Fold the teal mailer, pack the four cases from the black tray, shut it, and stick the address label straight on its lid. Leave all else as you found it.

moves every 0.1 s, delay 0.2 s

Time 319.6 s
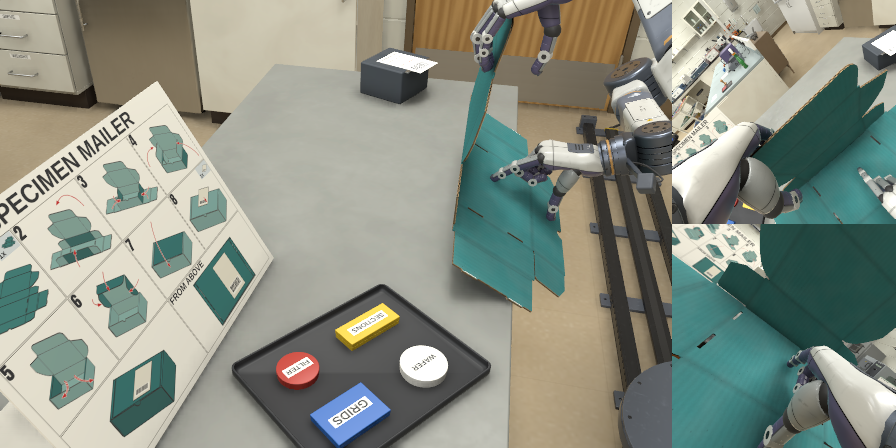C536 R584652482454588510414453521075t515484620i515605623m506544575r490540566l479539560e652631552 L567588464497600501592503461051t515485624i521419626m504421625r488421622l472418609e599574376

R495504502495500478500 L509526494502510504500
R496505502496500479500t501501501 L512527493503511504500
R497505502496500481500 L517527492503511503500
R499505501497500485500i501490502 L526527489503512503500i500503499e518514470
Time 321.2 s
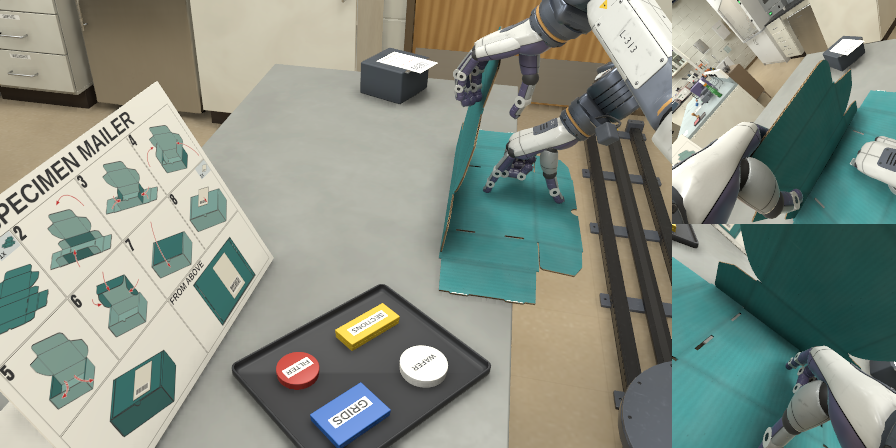C536 R583650483493600501403493523076t515481619i515601625m506544575r490540566l479539560e647627548 L557598467497600503578505437050t515486624i521422626m504421625r488420622l472418609e599579377

Rt499503501 L473449508498512499500
R501507501t500502501 L480459506499510499500
L490479503
Rt500503501 L496495500
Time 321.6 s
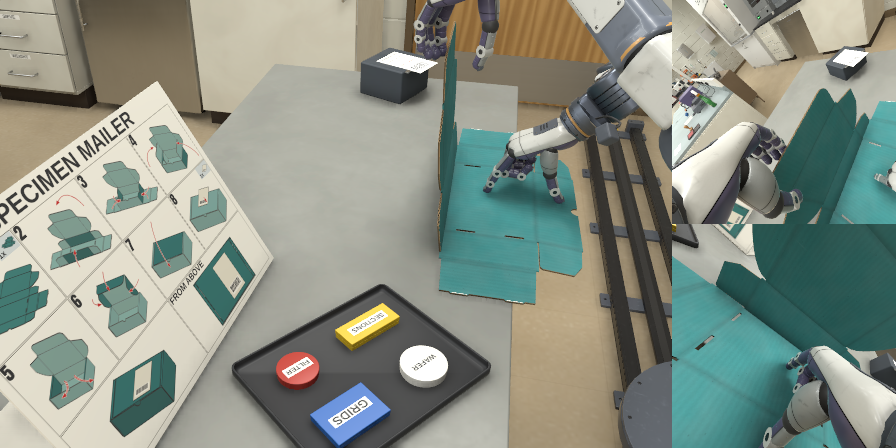C536 R583650483493600501403493523076t514482619i515601625m506544575r490540566l479539560e647627548 L545580470500600500568500427050t515486624i521421626m504421625r488420622l472418609e596569389

hold
hold
hold
hold
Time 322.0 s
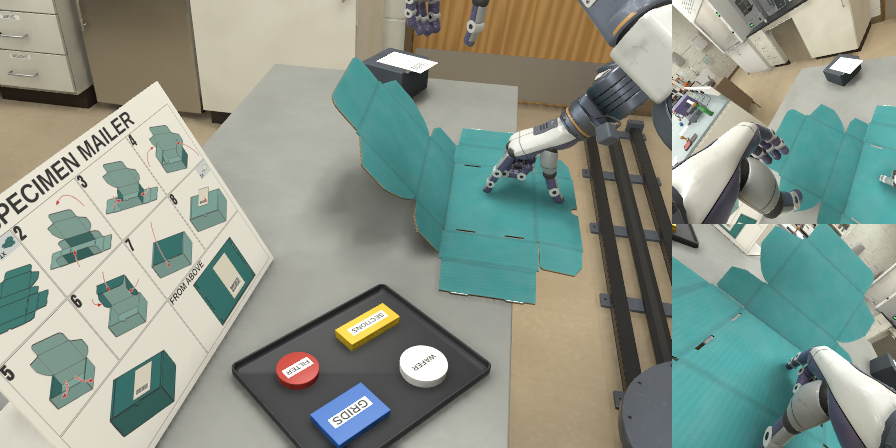C536 R583650483493600501403493523076t515482619i515601625m506544575r490540566l479539560e647627548 L544576470500600500566500425050t515486624i521421626m504421625r488420622l472418609e596568390

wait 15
Rt499502501
hold
hold
hold
hold
R520495497501499501500 L514514495500508500500
R538485494502499506500 L529528490500516500500
R543484493503498511500e508503508 L535537487500520500500e506526467
